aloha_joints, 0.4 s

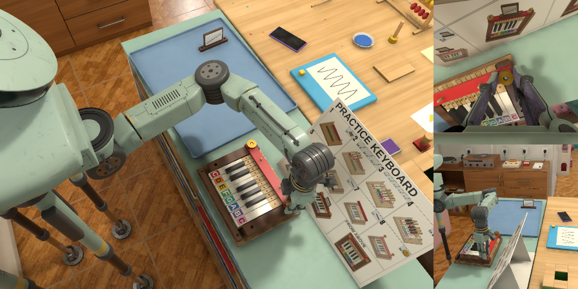R joints -10 98 80 94 -98 -100 116, 646 -320 80, 0 1 -100, -37 -93 -1, 28. Torso joints 531. Base. Camera 293 -545 1012, 23 45 -86, 89 -46 0
[-0.177, 1.702, 1.397, 1.643, -1.717, -1.741, 2.031, 0.23, 0.531, 0.000, 0.000, 0.000]

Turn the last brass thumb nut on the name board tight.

[-0.174, 1.679, 1.374, 1.647, -1.695, -1.763, 1.782, 0.00, 0.531, 0.000, 0.000, 0.000]
